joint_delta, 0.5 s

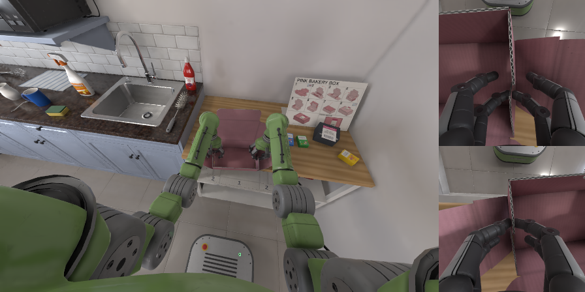R joints -6 8 59 35 52 -128 -41, 576 -119 868, -1 11 -99, -6 99 11, 0, tips 18 -5 145, 18 8 142, -18 31 147, -18 -31 147. L joints -7 10 41 56 54 -135 -28, 565 122 845, 0 -7 -100, -6 100 -7, 46, tips 18 31 146, 18 -31 147, -18 -8 145, -18 6 144. Torso joints 700. Base. Camera 106 13 1539, 60 10 -80, 17 -99 0

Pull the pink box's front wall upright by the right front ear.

R501534445494470548467500t501502501i500482491m500501500r500500500 L500502498497501500499501t500500500i500500500m500514493r500487494 B500500500
